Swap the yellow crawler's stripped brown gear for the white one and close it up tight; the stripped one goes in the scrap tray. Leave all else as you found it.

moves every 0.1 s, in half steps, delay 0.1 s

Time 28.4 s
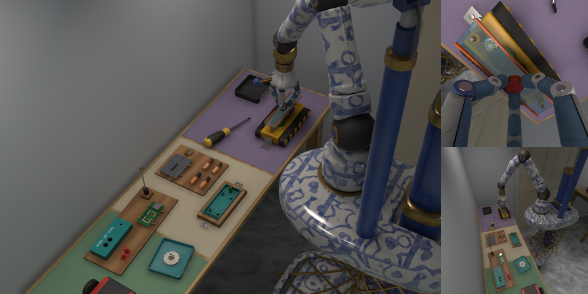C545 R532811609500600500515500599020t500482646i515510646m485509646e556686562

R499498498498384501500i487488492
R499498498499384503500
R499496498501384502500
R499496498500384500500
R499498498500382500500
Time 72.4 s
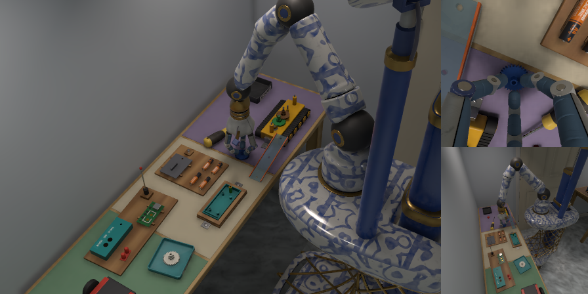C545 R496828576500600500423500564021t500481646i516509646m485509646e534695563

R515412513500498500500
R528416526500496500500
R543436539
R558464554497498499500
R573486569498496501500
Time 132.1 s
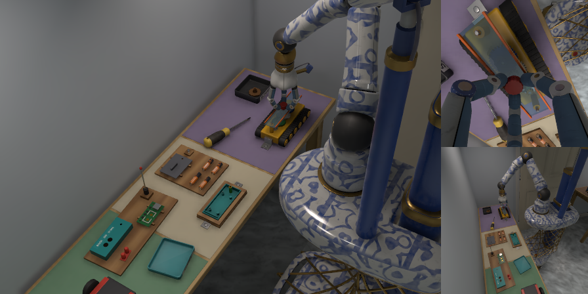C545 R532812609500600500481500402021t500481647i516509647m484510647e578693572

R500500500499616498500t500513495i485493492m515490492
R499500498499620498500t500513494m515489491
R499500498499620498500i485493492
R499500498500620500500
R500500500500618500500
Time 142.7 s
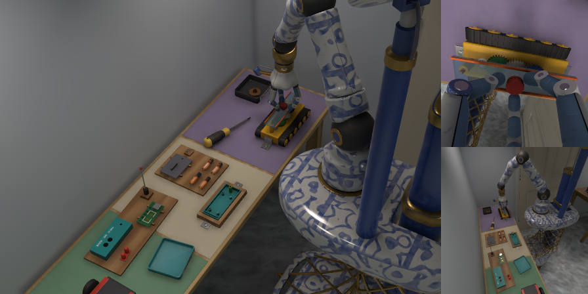C545 R532811609500600500572500569030t500477647i520511647m480511647e546687559

R500500500501382502500
R499500498500382500500
R500500500498382501500
R498500501498382501500
R500500500498382501500
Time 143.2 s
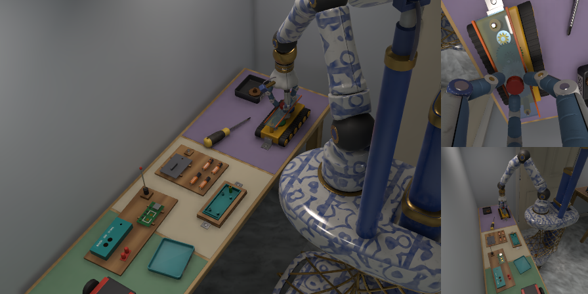C545 R532811609500600500475500597030t500477647i520511647m480512647e554686562

R500498500501382502500
R500498500501382502500
R500498500500382500500e538508515
R500500500500382500500
R500500500499382503500
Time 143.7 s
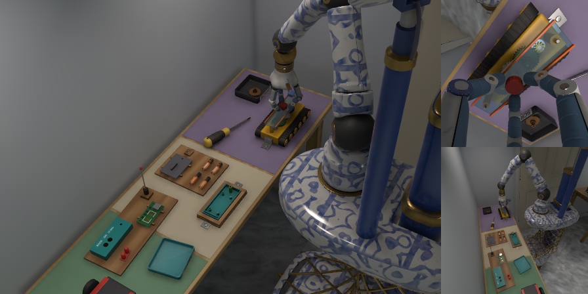C545 R532811609501600500403500525030t500477647i520511647m480512647e562687565

R500500500498382501500
R500500500500384500500
R500500500501382502500
R499500498501382502500
R500502500501382502500
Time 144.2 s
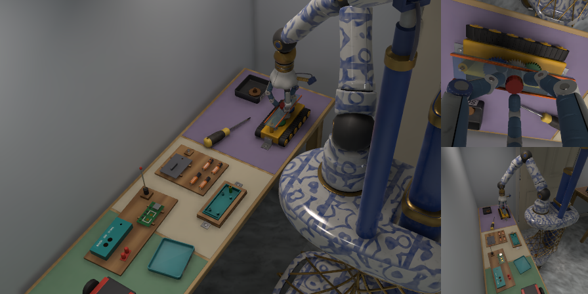C545 R532811609500600500431500428030t500477647i520511647m480512647e571690569

R500502500500382500500
R500500500500390500500
R500498500500428500500
R500500500501472502500
hold
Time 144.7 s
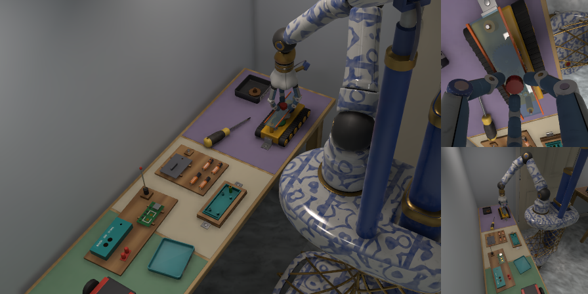C545 R532812609500600500509500400030t500477647i520511647m480512647e579694572

hold
R500500500500504500500t500503500i497499500m503498500
R500500500500506500500t500505500i495497500m505497500
R500500500500510500500t500505500
R500498500500516500500t500505500i495497500m505497500
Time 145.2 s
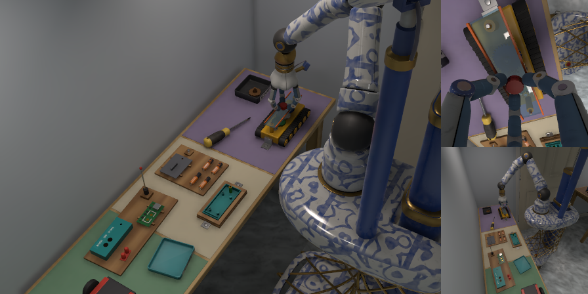C545 R532812609500600500506500400024t500480647i517510647m483510647e580694572

R500498500499530498500t500501499i498499499m501499499
R500500500499552498500t500505497i492496496m506496496
R500502500500580500500t500510495i486493492m512493493e479490493
R499500498500604500500t500513494i483491490m515490491
R500498500500616500500i484491491m514491492
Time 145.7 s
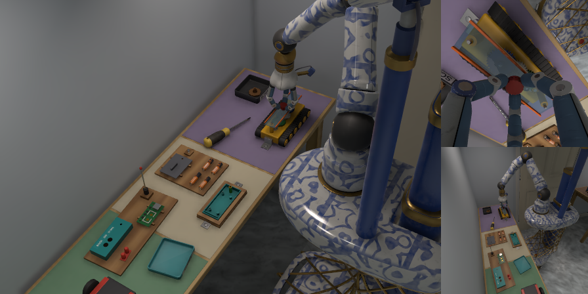C545 R532812609500600500461500408020t500482646i516509647m485509646e576692571

R500498500499620498500
R500498500499618498500i484492492
R500500500499618498500
R500498500500618500500
R500498500500618500500
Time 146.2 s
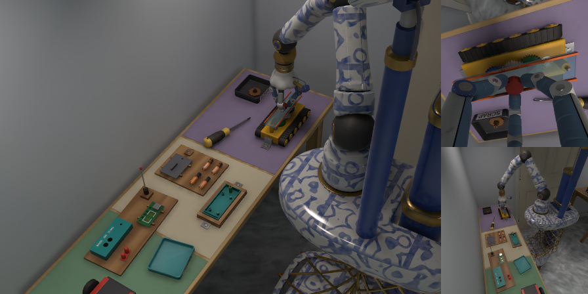C545 R532812609500600500401500490020t500482646i516508647m485509646e567689567

R500500500499616498500e472494487
R500500500499618498500
R499500498500618500500
R499500498502618499500
R500500500499618498500m513490493
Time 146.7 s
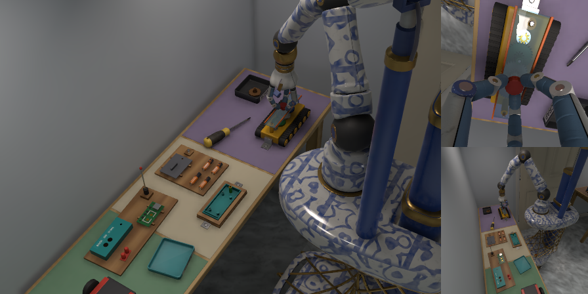C545 R532812609500600500442500582020t500482646i515508647m485509646e558687564

R502500499499618498500
R502500499499616498500
R502500499501616497500
R500500500502618499500e473500491
R500500500502618499500
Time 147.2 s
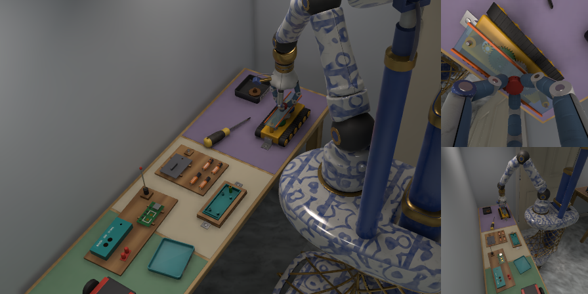C545 R532812609500600500542500591020t500482646i515509647m485509646e549687561

R502500499500620500500
R502500499499618498500
R502500499499616498500
R500500500501616497500
R500500500502618499500
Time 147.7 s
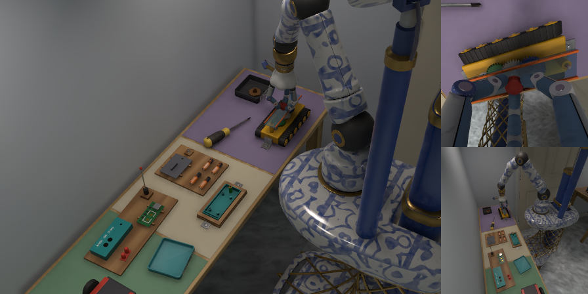C545 R532812609500600500600500507020t500482646i515508647m485509646e542687558

R500500500502610499500
R502500499500570500500
R500500500500528500500
hold
hold
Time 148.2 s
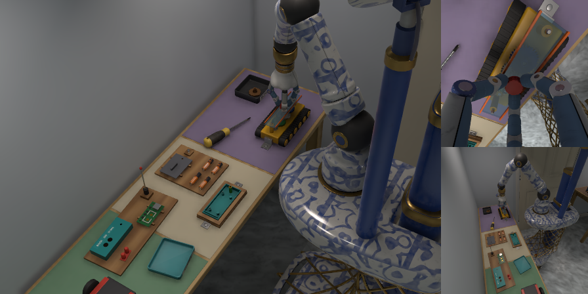C545 R532812609500600500584500446020t500482646i515509647m485509646e535689555

R500500500500492500500t500509496i489494494m510492494
R500500500500484500500t500503499i496498499m504497499
R500500500500468500500t500499500i501500500m500501500
R500500500500448500500t500499500i501500500m499501500e521496507
R500500500500418500500t500498500i502500500m499502500
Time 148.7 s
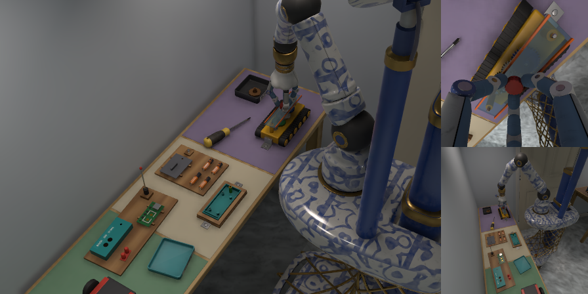C545 R532812609500600500592500461023t500480647i516510647m483509647e536688556

R500498500500396500500t500498500i502500500m498502500
R500498500498384501500t500497500i503501500m498502500
R500498500498382501500t500499500
R500498500499382503500
R500498500501382502500
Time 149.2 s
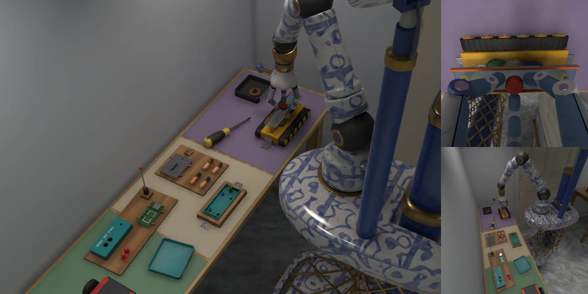C545 R532812609500600500585500553029t500477647i519511647m481511647e544687558

R500498500501384502500t500499500
R500498500500382500500
R500500500498382501500m499500500
R500500500498382501500
R500500500498382501500e538502515
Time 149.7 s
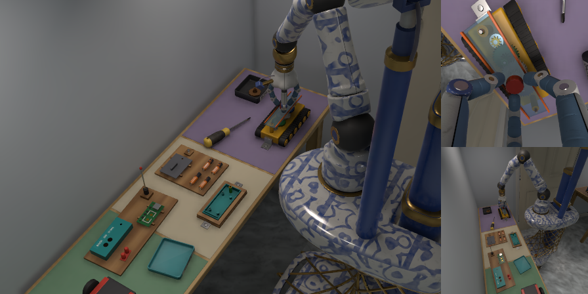C545 R532811609500600500496500600030t500477647i520511647m480511647e552686561

R500500500501384502500
R500500500501382502500
R499498498500382500500
R500498500500382500500
R500500500498382501500
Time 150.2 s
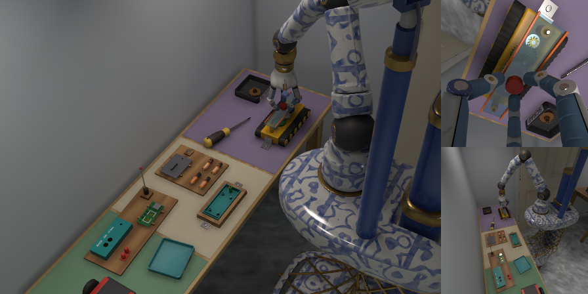C545 R532811609500600500411500545030t500476647i520511647m480511647e560687564

R500500500498382501500
R498500501500382500500
R498498501501382502500
R500500500499382503500e542514517
R502502499499382503500
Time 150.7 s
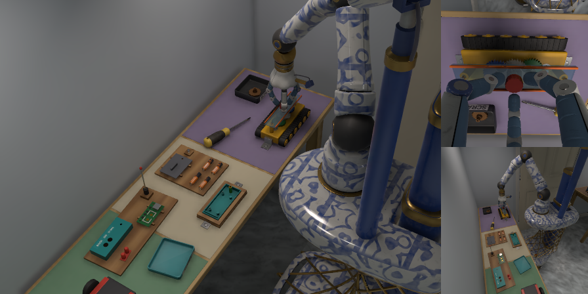C545 R532811609500600500417500444030t500476647i520511647m480511647e569689568

R500502500501380502500
R499500498501382502500
R500500500500392500500
R501500502500428500500
hold
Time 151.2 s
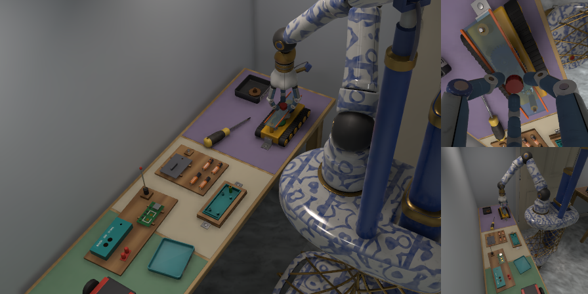C545 R532812609500600500503500400030t500476647i520511647m480511647e579694572

hold
hold
R500500500500502500500t500505500i494497500m505498500
R499500498500504500500
R499500498500510500500t500505500m505497500
R500500500500516500500t500505500i499500499m505497500
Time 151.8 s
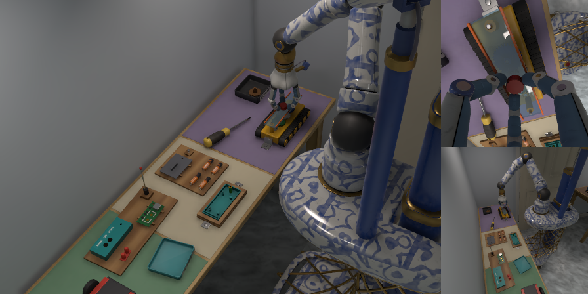C545 R532812609500600500507500400024t500480647i517510648m483510647e579694572

R500500500500532500500t500502499i494497498m503498499
R500500500500552500500t500506497i488494495m508495496e488492495
R500500500500580500500t500509495i485492492m511493493
R500500500500604500500i486493493
R500500500499614498500t500510496i485493492m512493493
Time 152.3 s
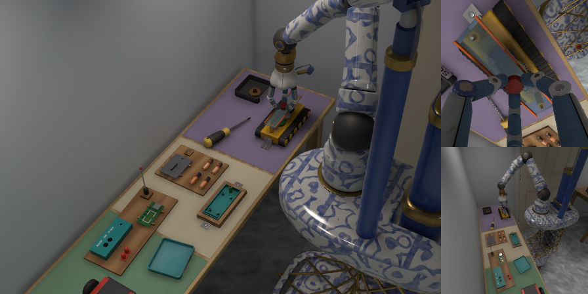C545 R532812609500600500469500405020t500482647i516508648m485509647e576693571

R500500500499618498500t500511495i483492491m513492492
R500498500499618498500t500512495i482492491m515492492
R500498500499618498500
R500500500499618498500
R499500498501618497500e470492488
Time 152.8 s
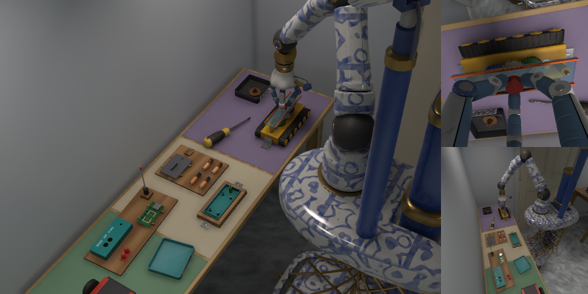C545 R532812609500600500402500479020t500482646i516508647m485509646e567689567

R499500498501618497500
R500500500500620500500
R500500500500618500500
R500500500500618500500
R500500500499618498500
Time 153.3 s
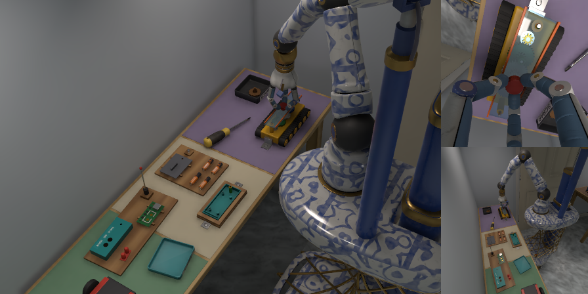C545 R532812609500600500434500575020t500482646i516509647m484509646e559687564

R500500500499620498500
R500500500501618497500
R500500500501618497500
R500500500502618499500
R502500499500616500500
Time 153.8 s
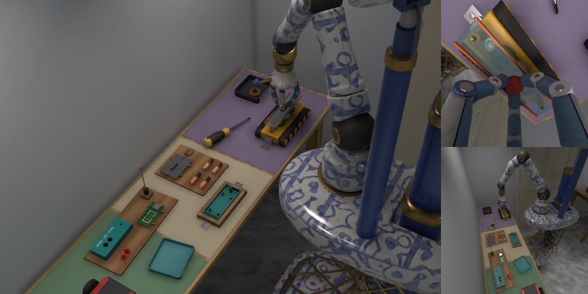C545 R532812609500600500534500594020t500482646i516509647m484509646e549687561

R502500499500618500500e475502490
R500500500499618498500
R500500500501618497500t500510495i485493492m512492493
R500500500501616497500t500508496i486495494m509493495
R500500500500618500500t500509496i485495493m510492494
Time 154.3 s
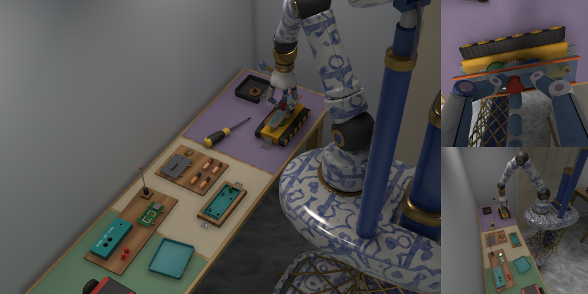C545 R532812609500600500598500517020t500482647i517508647m486510646e542687558

R501500502500612500500t500510495i483494492m512491493
R501500502499572498500t500509496i485495493m510492494
hold
R502500499500504500500i485498494m509489494
Rt500510496i483497493m510487493
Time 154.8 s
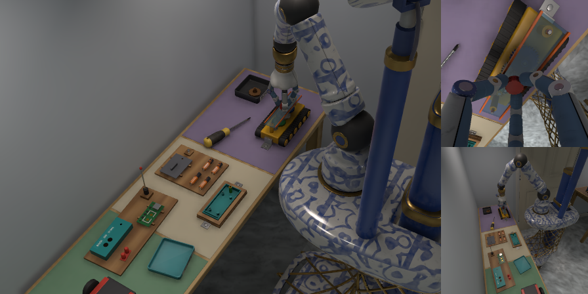C545 R532812609500600500585500447020t500482646i517506647m486511646e535689555

Rt500511495i482497492m512486492
Rt500509496i486496494m510490494
R500500500500496500500t500503498i495499498m503497498
R500500500500486500500t500499500i501500500m500501500
R500500500500468500500t500499500i501501500m499501500
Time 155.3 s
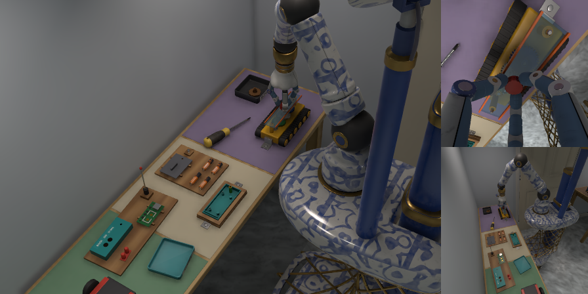C545 R532812609500600500586500449021t500481646i517506647m485511647e535689555

R500500500500450500500t500498500i502501500m499501500e521494507
R500498500500422500500t500498500i502502500m498501500
R500498500500400500500t500497500i503502500m497502500
R500498500500388500500t500498500i503503500m497501500
R500498500499388503500
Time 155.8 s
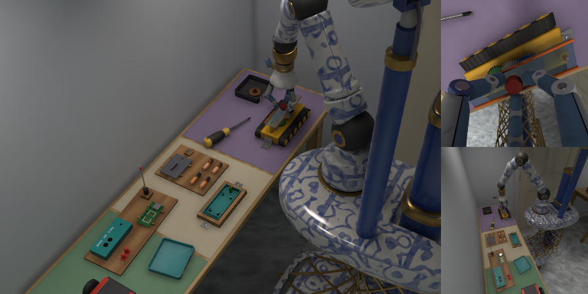C545 R532812609501600500599499510028t500477647i520508647m482513647e541687557

R500498500499388503500i500502500m498499500
R500498500498386501500
R497498499500388500500i499501499m499499500
R500500500501388502500
R500500500499386503500
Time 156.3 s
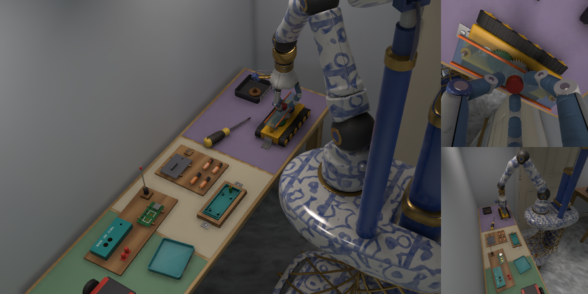C545 R532811609500600500543500590031t500477647i520511647m480512647e548686560

R500500500498388501500i500501500
R500500500500388500500
R500500500500390500500
R500500500498388501500e536504516
R500500500498386501500
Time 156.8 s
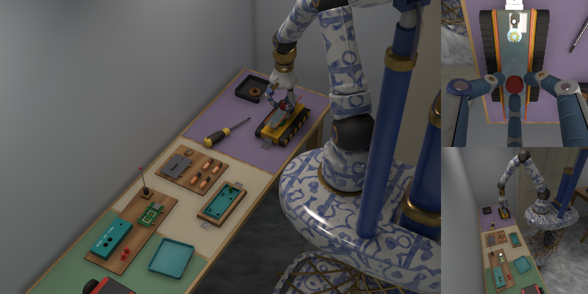C545 R532811609500600500447500585031t500477647i520512646m480512647e555687563

R500500500501386502500
R500500500501396502500
R500500500500432500500
hold
R500500500500496500500
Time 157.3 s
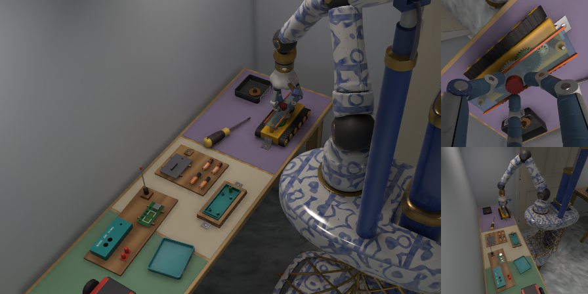C545 R532812609500600500402500519031t500477647i520512646m480512647e563688566

R500500500
hold
Rt500503500i498499500m503498500
R500500500500502500500t500505500i496498500m505497500
R500500500500504500500t500505500
R500500500500508500500t500505500i496498500m505497500
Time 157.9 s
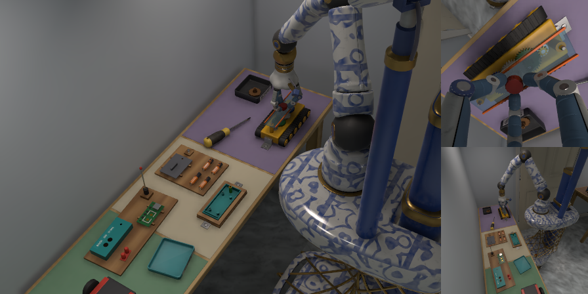C545 R532812609500600500402500520025t500480647i518511646m483510647e563688566

R500500500500510500500t500499500i496497500m501499500
R500502500500518500500t500504498i496497498m506496497
R500502500500528500500t500512494i487492492m515491491
R500502500500544500500t500515493i483491490m518489489
R500500500500558500500m516489490
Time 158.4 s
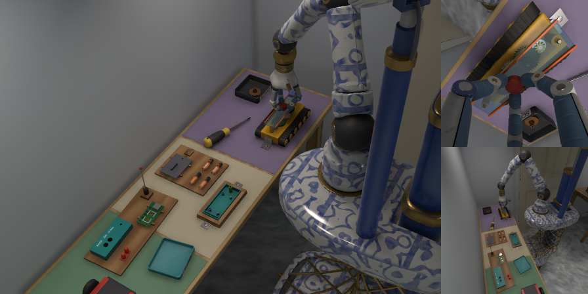C545 R532812609500600500407500537020t500482646i517508646m486510646e562688565

R499498498500558500500i482493491m514488491
R499500498500556500500t500516492i479493489m515485489
R499500498500552500500t500517492i476494488m516482488
R499498498500550500500t500519491i474493486m518480486
R500498500500538500500i474494486m518479486
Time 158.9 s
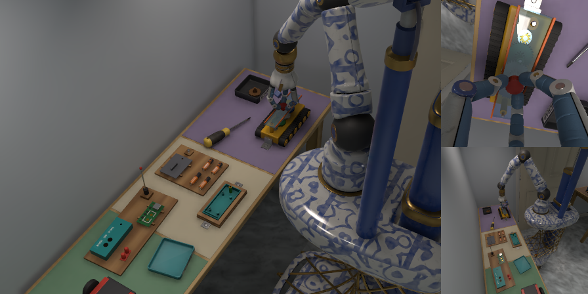C545 R532812609500600500436500577019t500482646i517506646m488512646e558687564

R500500500500524500500t500518490
R500500500500518500500m517478485
R500500500500498500500i474495485m516477485
Ri473496485
hold
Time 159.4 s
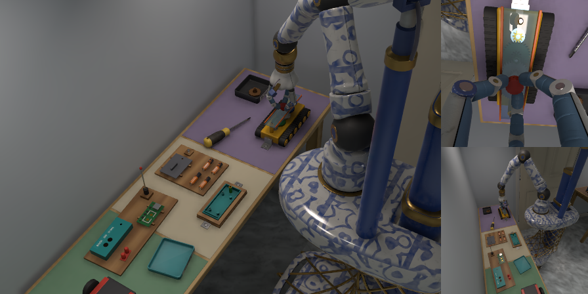C545 R532812609500600500446500584019t500483646i517506646m488512646e556687563

Rm516476485
hold
R500500500500502500500t501520489i471496484m517475483
R500500500500508500500t501524487i467494480m522473479
R500500500500514500500t501524486i467493479m522472478
R500500500500516500500t501524486m522471478
R500498500500516500500t501524486i466494479
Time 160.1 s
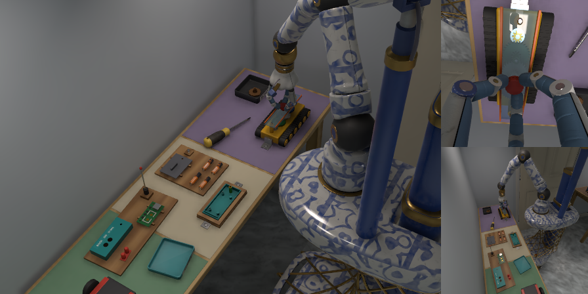C545 R532812609500600500449500586018t500483646i516506645m488511646e556687563

R500498500500514500500
R500500500500510500500
R502500499500508500500t501524486i466495479m521470477
R502498499500508500500
hold
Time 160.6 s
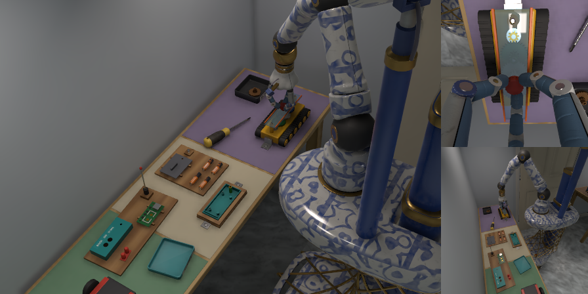C545 R532812609500600500457500590018t500483646i516506645m487511646e555687563

R500500500500506500500t501524486i466496479m521469477
R500500500500500500500
hold
hold
Rt501524486i466496480m521468477
